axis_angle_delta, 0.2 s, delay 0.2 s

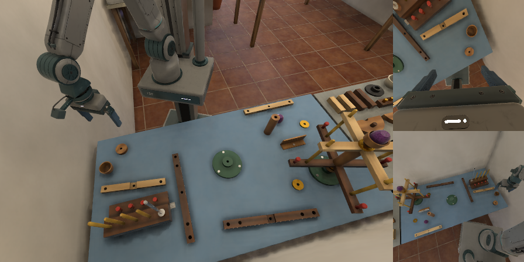R 474 -78 302, 0 0 -100, 0 -100 0, 110. Base. Camera 750 362 799, -51 -17 -84, -24 97 -5

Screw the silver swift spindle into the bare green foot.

position: 0.0 0.0 0.0
base: 3.3 0.4 13.6
